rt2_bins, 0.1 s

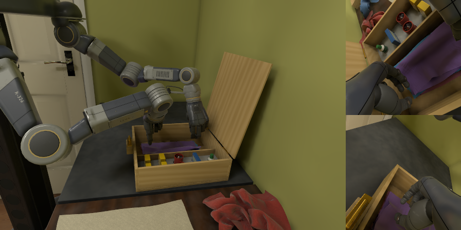R 460 -3 71, 0 0 -100, -29 96 0, 10, tips 15 29 124, 15 64 125, 7 43 74, -10 41 66, -22 39 60. L 630 77 71, 5 33 -94, -32 90 29, 17, tips 15 -31 124, 24 -63 126, 6 -62 125, -10 -40 66, -21 -39 59. Base. Camera 581 -658 469, -5 91 -40, 100 8 5

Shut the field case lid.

0 129 126 135 128 128 128 227 128 128 128 128 128 128 128 128 128 128 128 128 128 128 128 127 125 134 122 128 127 212 128 128 128 128 128 128 128 128 128 128 128 128 128 128 128 128 128 128
